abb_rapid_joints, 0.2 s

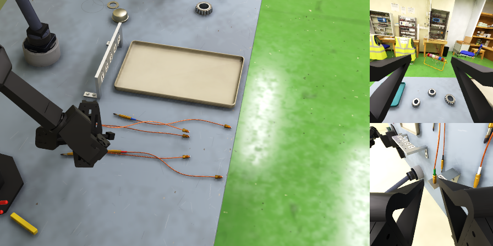R joints 8 8 130 53 84 141, 257 -279 94, -49 72 -48, 6 -53 -85, 24. L joints 90 -87 164 -90 91 -100, 264 476 270, 100 1 0, 1 -100 5, 66. Camera 757 -1155 1169, -19 65 -74, 95 30 2
T_ROB_R: MoveAbsJ [8.3,7.9,130.5,52.5,83.6,141.1], vmax, fine, tool0;
T_ROB_R: g_MoveTo 24.0;
T_ROB_L: MoveAbsJ [90.2,-86.6,164.2,-90.4,90.9,-99.8], vmax, fine, tool0;
T_ROB_L: g_MoveTo 66.0;

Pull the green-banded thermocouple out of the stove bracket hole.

T_ROB_R: MoveAbsJ [10.0,8.5,132.9,54.4,80.9,139.4], vmax, fine, tool0;
